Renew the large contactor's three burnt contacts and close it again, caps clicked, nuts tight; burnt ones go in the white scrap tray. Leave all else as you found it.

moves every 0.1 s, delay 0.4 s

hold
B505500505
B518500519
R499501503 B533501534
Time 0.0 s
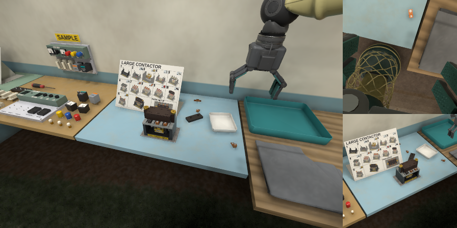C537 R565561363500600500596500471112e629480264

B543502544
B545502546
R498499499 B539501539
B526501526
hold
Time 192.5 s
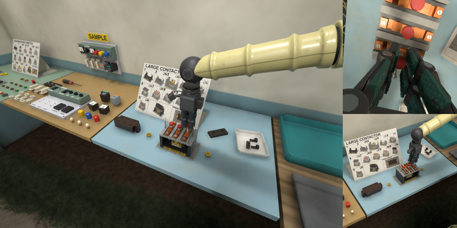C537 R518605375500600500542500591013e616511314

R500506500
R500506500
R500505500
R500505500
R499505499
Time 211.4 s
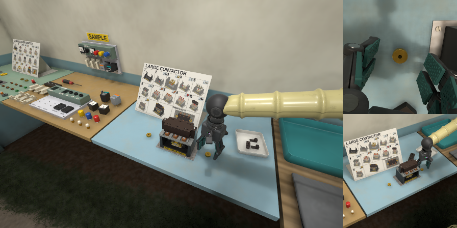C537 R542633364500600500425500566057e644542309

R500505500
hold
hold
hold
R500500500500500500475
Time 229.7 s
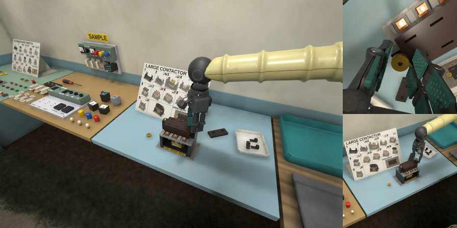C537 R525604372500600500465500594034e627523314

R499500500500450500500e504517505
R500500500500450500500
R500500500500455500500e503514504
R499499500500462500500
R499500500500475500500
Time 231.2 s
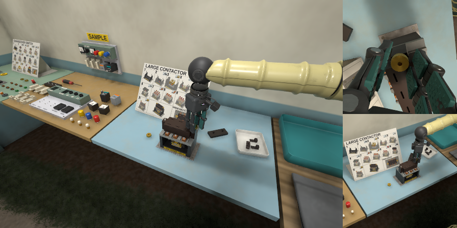C537 R525604372500600500414500448033e632540318

R500500500500550500500e496484496
R500500500500550500500
R500500500500550500500e494483496
R500500500500551500500e494484496
R500500500500551499500e495483495
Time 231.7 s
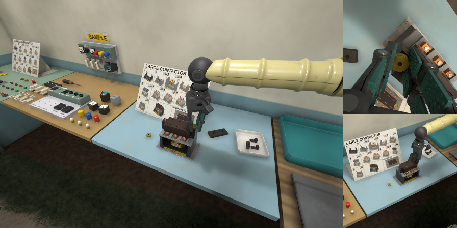C537 R525604372500600500400500501021e631535317

R500500500500551499500
R500500500500553499500e493480494
R500500500501553500500
R500500500500553500500e490478493
R500500500500553499500e489479494
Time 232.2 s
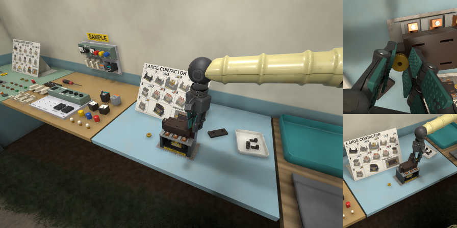C537 R525604372499600500444500583021e628526315

R500500500500554499500
R500500500500554500500e486476493
R501500500500553499500e486477493
R501500500500553499500
R500500500500553499500e481474491
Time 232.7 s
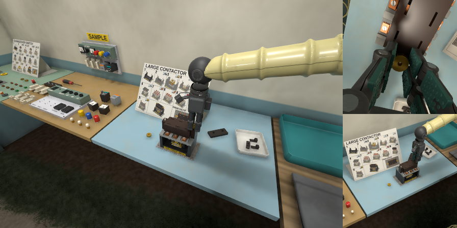C537 R525604372499600500541500591021e623514311

R500500500501553499500
R500500500501554499500e477473490
R500500500500554499500
R500500500500553500500e472472489
R500500500500553499500e470473488
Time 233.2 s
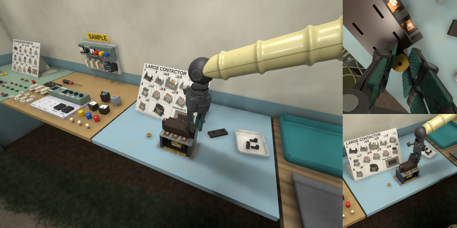C537 R525604372499600500599501512021e615501307

R500500500500553499500
R500500500500553499500e463473487
R500500500500553499500
R500500500500550499500e461478488
R500499500500542499500
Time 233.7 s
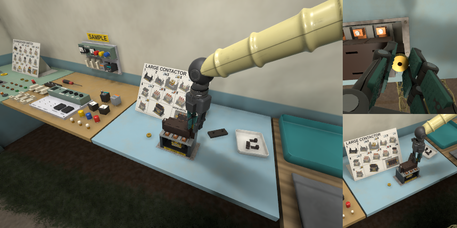C537 R525605372499600500562500421021e601487301

R500499500501530499500
R500499500501515499500e486493496
hold
R500499500500501500500
R500499500500500500500
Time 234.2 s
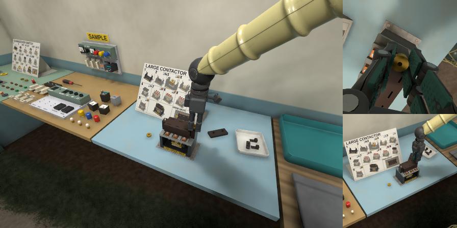C537 R525605372499600499472499404021e581475295

R500499500500498500513
R500499500500493500500
R500499500500483500500
R500500500500466500500e527514508
R500501500500452500500e538521512
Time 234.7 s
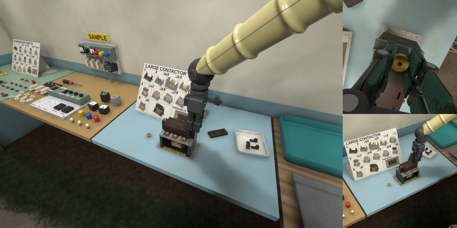C537 R525605372500600500458500409021e578473294

R501501500500447500500e540524513
R501500500500448499500e537525513
R499500500500448499500
R499500500499447500500e532527513
R500501500499446500500e531529513
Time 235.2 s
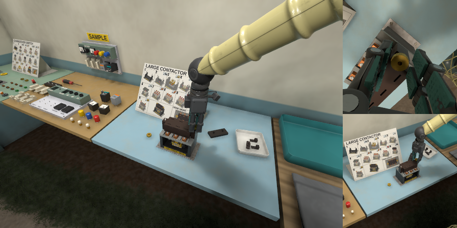C537 R525605372500600500507500400034e589478297

R500501500500447500500e527528511
R499500499500447500500
R499500499500447500500e522527510
R500501500500447500500e520528511
R501501501499447499500e518526510
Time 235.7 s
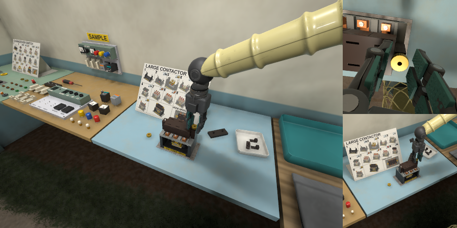C537 R525605372500600500589500454034e607493304

R499500500500447499500
R498500500500447500500e514524508
R499500499499447500500
R501501500499447500500e512524507
R500500500500447500500e512524507
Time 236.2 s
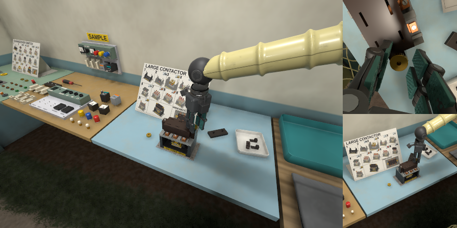C537 R525605372500600500586500552034e619507309

R499500500500447500500
R499500500500447500500e508520506
R499500500500449500500
R500500500500449500500e507519505
R500500499500449500500e506520505
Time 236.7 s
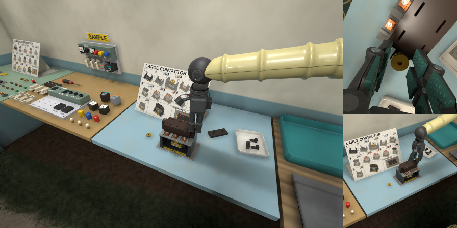C537 R525604372500600500501500600034e626520313

R500501500500450500500e505519505
R500500500500450500500e504517505
R499500500500450500500e502515505
R499500499500450499500e503515504
R500500500500456499500
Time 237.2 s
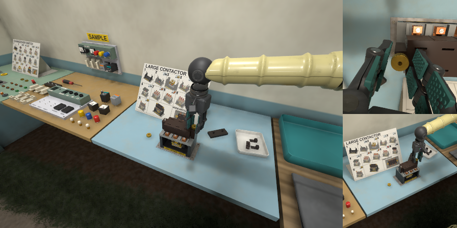C537 R525604372500600500417500555034e630531316

R500500500500465500500e501510503
R499500500499479500500
R500500500500492500500
hold
hold
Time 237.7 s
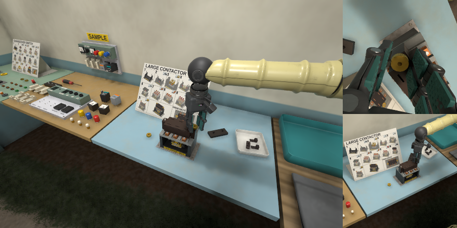C537 R525604372500600500406500466034e632539318

R500500500500506500483
R499500500500514500500
R499499500500529500500e498493499
R500499500500544500500
R500499500500550500500e497485496
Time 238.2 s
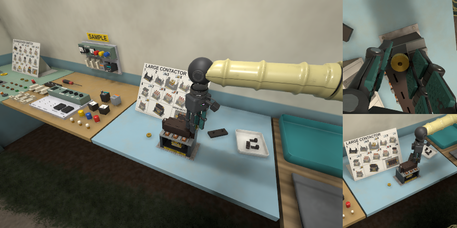C537 R525604372500600500414500449034e632540319

R500499500500551500500
R500499500500551500495e495484496
R500499500500550500500e496485496
R500499500500550500500e495483495
R500499500500552499500e493481495
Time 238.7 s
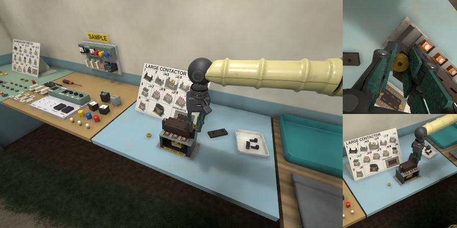C537 R525605372500600500400500509021e631535317

R500499500500551499500
R500499500500553499500e492479494
R500499500500553499500
R500499500500553499500e490478494
R500499500501553499500e490479494
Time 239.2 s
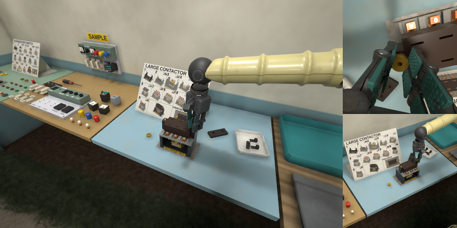C537 R525604372499600500451500587021e628526315

R500499500501553500500
R500499500500553500500e486475492
R500499500500553499500e485476492
R500499500500553499500
R500499500500553500500e481474491
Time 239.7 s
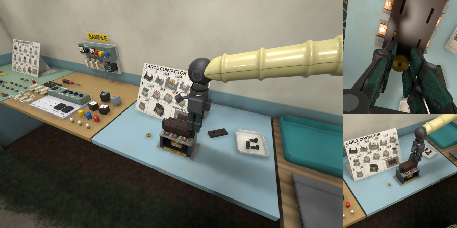C537 R525605372500600500549500587021e623515312

R500499500500554499500e480474491
R500499500500553499500
R500499500500553499500e475473489
R500499500500553499500
R500499500500553499500e469472488
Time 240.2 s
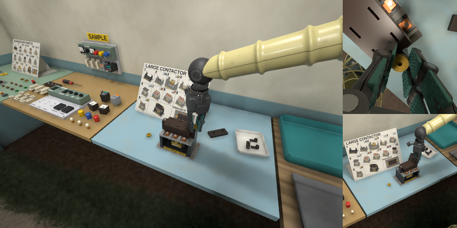C537 R525605372499600500600501503021e615501307

R500499500501553499500e467473488
R500499500500554499500
R500499500500554499500e460474487
R500499500500547499500
R500499500500538499500e469484490
